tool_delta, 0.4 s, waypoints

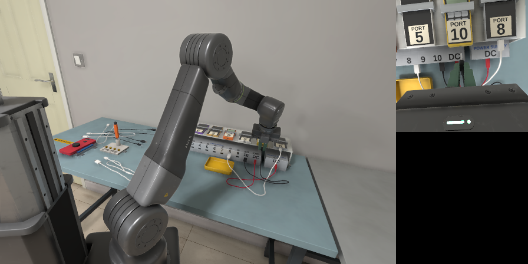R 317 394 771, 13 92 37, 94 0 -33, 8. Base. Camera 505, 2 40 92, 100 -5 0

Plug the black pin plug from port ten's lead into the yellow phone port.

R515501507501500500493 B500500500
